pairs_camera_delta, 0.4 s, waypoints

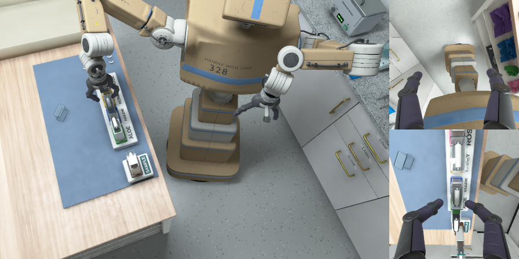R -351 -126 1161, -11 39 91, 94 -26 22, 43, tips 0 -30 146, 0 29 147. L 229 -52 1096, -9 39 92, -99 -9 -6, 126, tips 0 75 146, 0 -74 147. Base. Camera 1269, 10 -39 -91

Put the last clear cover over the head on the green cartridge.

R: position x=-141 y=+12 z=+43 rotation rx=-1.8 ry=+7.6 rz=+16.4 grip=+1 thumb thumb_x=+0 thumb_y=+0 thumb_z=+0 index index_x=+0 index_y=+0 index_z=+0 | L: position x=-1 y=+0 z=+0 | base forward=+0 left=+0 turn_left=+0.0
